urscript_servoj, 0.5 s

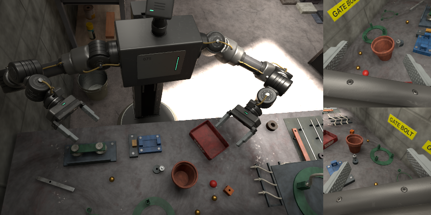R joints 2 76 50 143 -62 17 -92, 403 -333 365, 69 64 -34, 72 -56 41, 110. L joints 56 59 -26 129 -61 5 -111, 499 205 295, 45 -80 -40, -87 -28 -41, 110. Torso joints 732. Base. Camera 734 -194 1080, -45 18 -88, 21 97 9
servoj([0.0319, 1.3203, 0.8707, 2.4974, -1.0820, 0.2887, -1.6077]) # right
rq_move(0) # right
servoj([0.9811, 1.0336, -0.4456, 2.2566, -1.0606, 0.0946, -1.9386]) # left
rq_move(0) # left
set_torso([0.732])
set_base([0.000, 0.000, 0.0000])

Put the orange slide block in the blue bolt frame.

servoj([0.0323, 1.3116, 0.8827, 2.4963, -1.0948, 0.2976, -1.6114]) # right
servoj([0.9872, 1.0278, -0.4490, 2.2556, -1.0648, 0.0909, -1.9359]) # left
set_base([0.000, 0.000, 0.0503])
